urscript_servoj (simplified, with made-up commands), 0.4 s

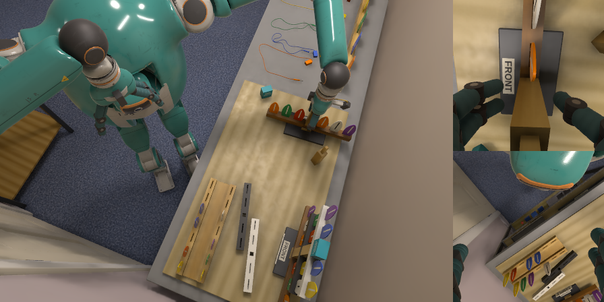R joints 123 45 -60 118 124 -97 4, 262 -17 380, 0 0 -100, -19 98 0, 126, tips 0 -75 146, 12 74 147, -12 74 147. L joints 53 107 -66 107 -80 61 -29, 344 513 96, 0 0 -100, 73 -69 0, 52, tips 0 35 145, 12 -34 146, -12 -34 146. Torso joints 469. Base. Camera 664 57 985, -34 15 -93, 41 91 -1
right: servoj([2.1461, 0.7887, -1.0519, 2.0520, 2.1646, -1.6882, 0.0730])
right: rq_move(0)
right: set_thumb([0.000, -0.075, 0.146])
right: set_index([0.012, 0.074, 0.147])
right: set_middle([-0.012, 0.074, 0.147])
left: servoj([0.9168, 1.8618, -1.1547, 1.8634, -1.3990, 1.0635, -0.5058])
left: rq_move(150)
left: set_thumb([0.000, 0.035, 0.145])
left: set_index([0.012, -0.034, 0.146])
left: set_middle([-0.012, -0.034, 0.146])
set_torso([0.469])
set_base([0.000, 0.000, 0.0000])

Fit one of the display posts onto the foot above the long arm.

right: servoj([2.1504, 0.7906, -1.0489, 2.0538, 2.1673, -1.6896, 0.0759])
left: servoj([0.9315, 1.8925, -1.1319, 1.8828, -1.3771, 1.0945, -0.5074])
left: rq_move(147)
left: set_thumb([0.000, 0.036, 0.145])
left: set_index([0.012, -0.035, 0.146])
left: set_middle([-0.012, -0.035, 0.146])
